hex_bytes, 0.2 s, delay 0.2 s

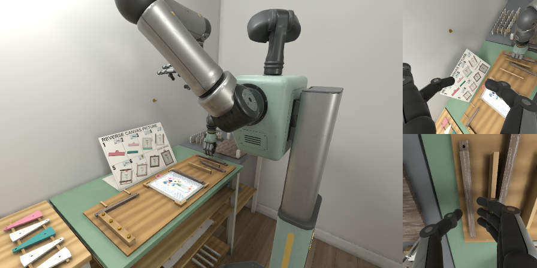R 78 543 1209, 1 100 0, -59 1 -81, 27, tips 0 -23 145, 23 21 147, 0 21 147, -23 21 147. L -108 64 968, -33 65 69, 85 52 -9, 53, tips 0 36 132, 23 -103 129, 0 -34 134, -23 -102 129. Base. Camera 611, 0 32 95, 100 -2 0

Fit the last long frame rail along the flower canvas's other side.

7FC801886800800800C9F80080080080080080080080080080080080080080080080080080093B800800800800800800800800800800800800800800800
